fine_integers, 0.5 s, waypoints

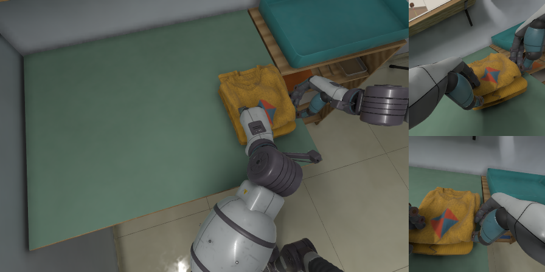R 503 -169 61, 9 37 -92, 95 -32 -4, 30, tips 21 33 154, 30 83 155, 6 83 154. L 475 -7 69, 21 -20 -96, -97 3 -23, 32, tips 22 -32 154, 30 -85 155, 6 -84 155. Base. Camera 259 241 721, 35 -15 -93, -34 -94 2
50300,-16883,6064,-23245,-16501,-4252,2964,2149,3293,15368,2969,8285,15465,552,8309,15411,47490,-724,6928,-21198,22444,-4586,3210,2156,-3174,15351,2983,-8452,15477,597,-8394,15476,0,0,0

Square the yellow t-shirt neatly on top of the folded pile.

50296,-16867,6009,-23250,-16503,-4251,3049,2052,3206,15291,2971,8264,15464,554,8353,15427,47474,-732,6587,-21207,22445,-4577,3203,2151,-3169,15273,2981,-8438,15402,597,-8487,15467,11,-12,-1
